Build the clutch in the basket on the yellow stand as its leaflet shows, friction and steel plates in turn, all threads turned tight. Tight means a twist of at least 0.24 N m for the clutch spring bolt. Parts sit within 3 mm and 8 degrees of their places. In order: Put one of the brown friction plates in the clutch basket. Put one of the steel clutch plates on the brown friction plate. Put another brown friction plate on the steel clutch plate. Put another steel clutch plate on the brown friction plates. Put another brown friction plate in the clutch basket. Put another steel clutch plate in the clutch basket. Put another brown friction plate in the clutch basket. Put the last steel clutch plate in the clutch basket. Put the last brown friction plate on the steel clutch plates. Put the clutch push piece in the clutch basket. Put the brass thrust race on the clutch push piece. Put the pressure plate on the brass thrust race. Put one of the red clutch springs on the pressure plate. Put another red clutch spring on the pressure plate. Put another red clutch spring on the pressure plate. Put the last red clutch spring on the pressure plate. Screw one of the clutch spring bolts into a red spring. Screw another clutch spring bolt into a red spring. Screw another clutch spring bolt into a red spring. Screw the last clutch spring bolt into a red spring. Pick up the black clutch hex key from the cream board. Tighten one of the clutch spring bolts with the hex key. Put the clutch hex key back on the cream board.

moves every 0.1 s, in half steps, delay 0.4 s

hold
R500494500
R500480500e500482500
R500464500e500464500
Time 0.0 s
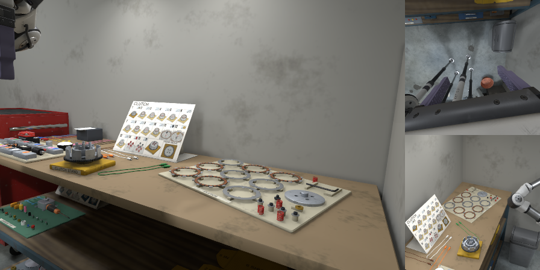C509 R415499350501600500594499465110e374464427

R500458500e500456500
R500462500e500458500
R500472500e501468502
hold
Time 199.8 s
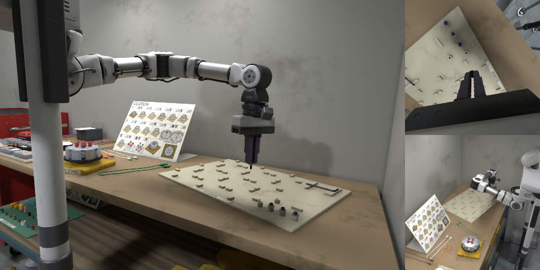C509 R537547424501600500409501459008e462477478

R419500571501484502500e398500530
R421500570500482500500
R418500569500480500500
R416500568501480502500
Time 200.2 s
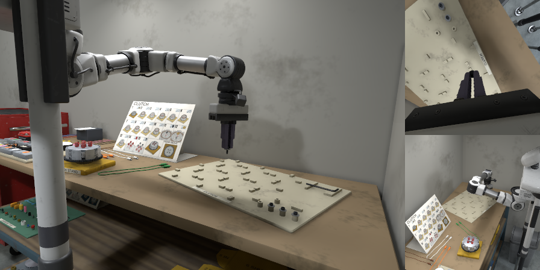C509 R519540441501600500413501451008e442472488

R415500566501478502500
R417500565500476500500
R415500564500474500500e392502487
R411500561501474502500e394506482
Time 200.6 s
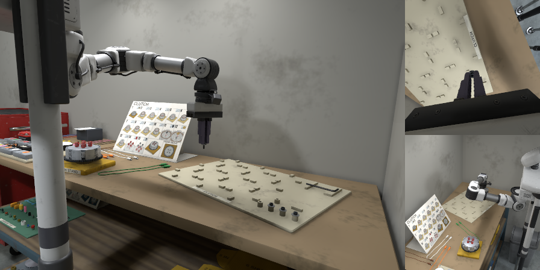C509 R501540456501600500420501440008e418472493

R410500557499472503500
R409500555498470501500
R406500552500470500500
R405500550501470502500
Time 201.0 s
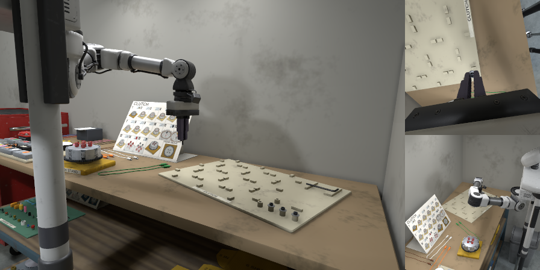C509 R482540471501600500432501426008e394471492

R404500547501468502500
R403500543501466502500e414504443
R400500540500466500500
R398500536500466500500
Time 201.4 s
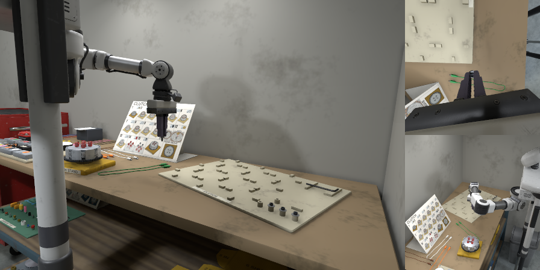C509 R462540483501600500450500413008e372471484

R398500530501466502500
R397500526501466502500
R395500522501466502500
R394500518500464500500e445506422
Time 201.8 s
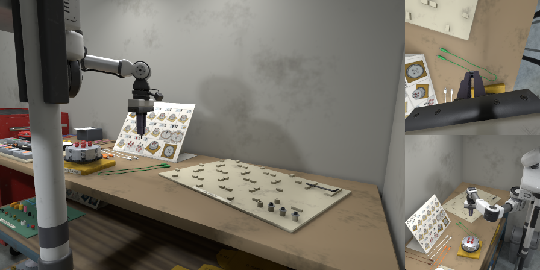C509 R443540491500600500470500405008e353472471

R395500514500464500500e451508422
R393500508501464502500e460502423
R393500504499466503500
R396502499498468501500
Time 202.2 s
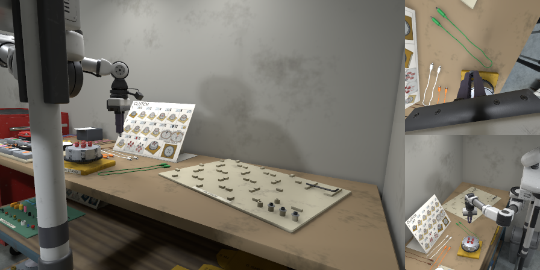C509 R417540498500600500499500400008e339471455

R404508498500472500500
R420514495501478502500
R452518496501486502500
R480522498
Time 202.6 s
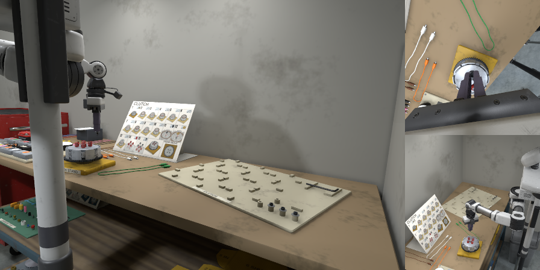C509 R394540499500600500525500403008e329472438

hold
R500506500500500500500
hold
hold
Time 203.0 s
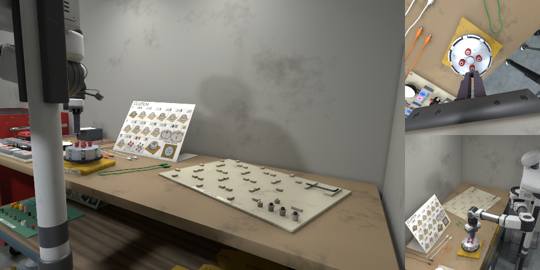C509 R377542498500600500541500409008e325474426

hold
hold
hold
R502506499
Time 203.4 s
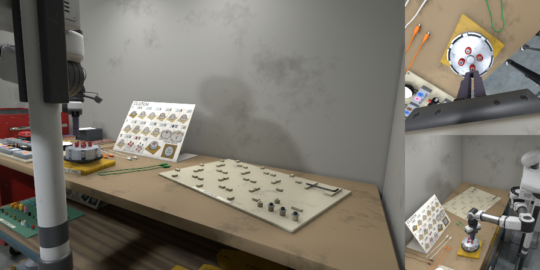C509 R377545498499600500542500409008e325474426

R502516499501500497500
R500522500
R498522501500508500500
R500514500500544500500
R500504500500584500500e495522498
R502500499502604499500
R502500499502606499500
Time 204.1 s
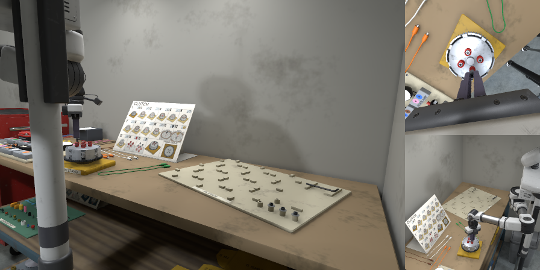C509 R377547498500600501542500409008e324476425

R502500499500606500500
R502500499500608500500
R502500499499608498500
R502500499499606498500
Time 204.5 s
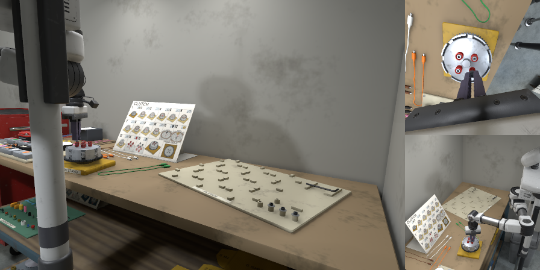C509 R376549498500600501491501400008e324480426

R502500499502606499500
R501500497502608499500e496520495
R501500497500608500500
R501500497500608500500
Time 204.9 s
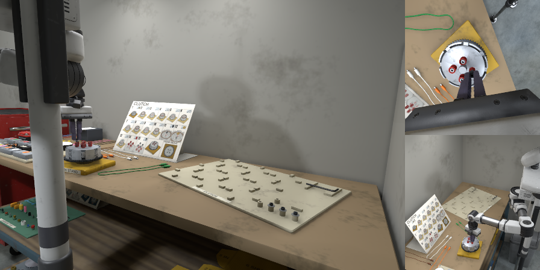C509 R377549498500600501422501437008e324482426

R499500498499608498500
R499500498500606500500
R499500498500606500500
R499500498500608500500
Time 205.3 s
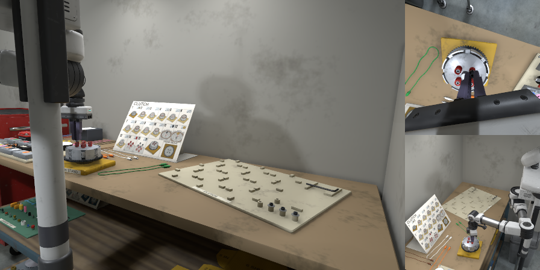C509 R377549498501600501401500512007e323485425

R499500498500608500500e501512502
R499500498500606500500
R498500501500606500500
R498500501500608500500
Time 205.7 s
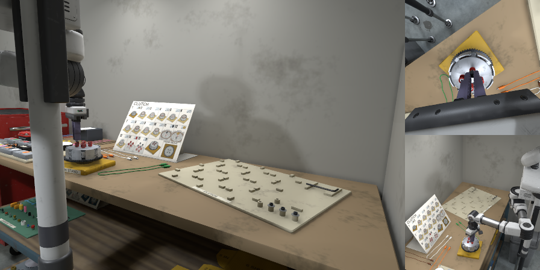C509 R377549498501600501432500573007e323486425

R498500501502608499500
R498500501502606499500
R498500501502606499500
R498500501502608499500
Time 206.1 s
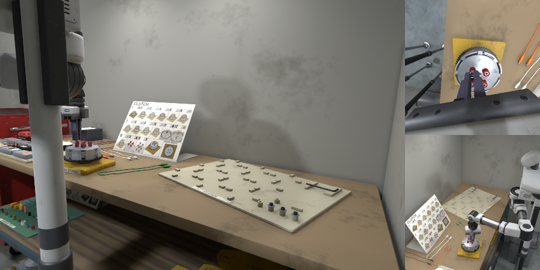C509 R377549498501600500516500599007e323488426

R499500503502608499500
R499498503503606501500
R501498502503606501500e501508504
R501498502502600499510
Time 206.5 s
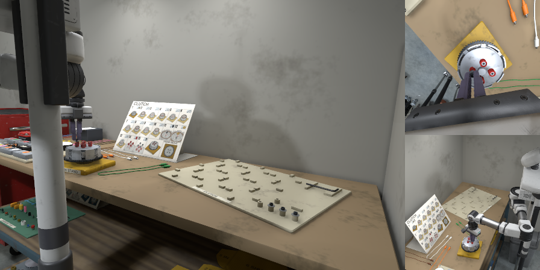C509 R377549498501600500582499558007e323489426

R501498502502564499508
hold
hold
R501500502500500500500
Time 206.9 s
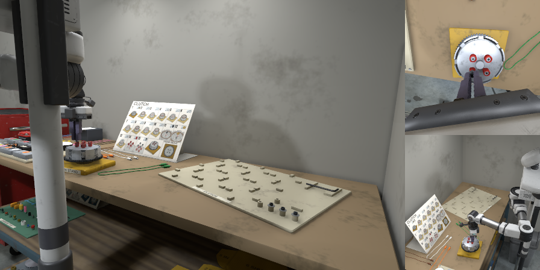C509 R377549498500600500598500481007e323491426

hold
hold
hold
R499500498500454500500
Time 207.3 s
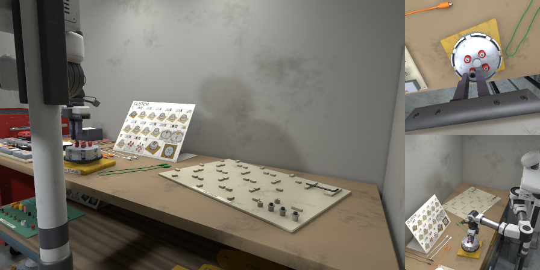C509 R377549498500600500589500455017e323491426

R499500498500408500500
R500500500498390501500
R500500500498390501500e501498504
R500500500500390500500
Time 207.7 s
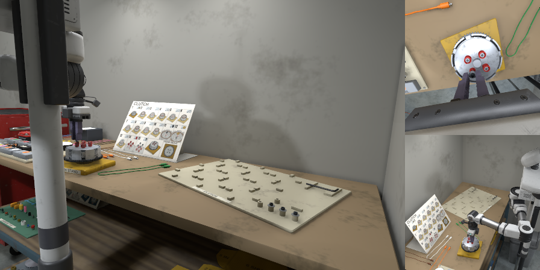C509 R377549498500600500591500458015e323491426

R502500499500390500500
R500500500500390500500
R501500502500390500500
R500500500500390500500
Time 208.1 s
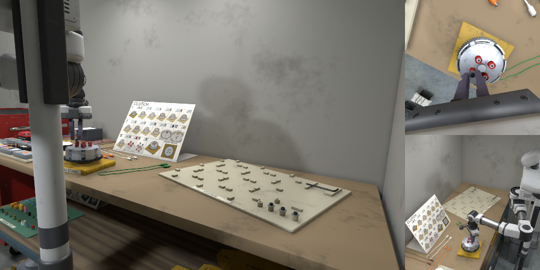C509 R377549498501600500593500537015e323490426

R500500500498390501500e500496500
R500500500497390499500
R500500500500390500500
R500498500500388500500
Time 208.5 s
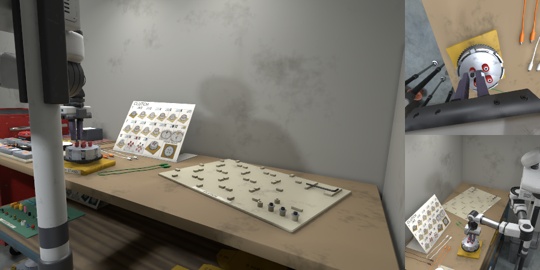C509 R377549498501600500536499593015e323488426

R500500500500388500500e499494498
R500500500498390501500
R500502500498390501500
R500500500500390500500
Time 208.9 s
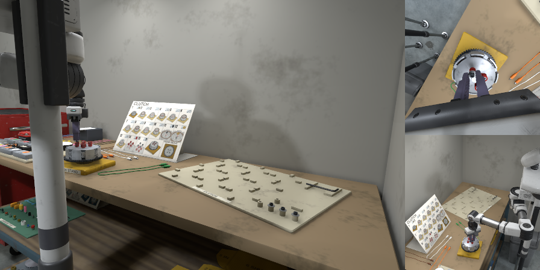C509 R377549498501600500456500590015e323487425

R500498500500390500500e499498496
R500500500500390500500
R500500500500390500500
R500500500498390501500
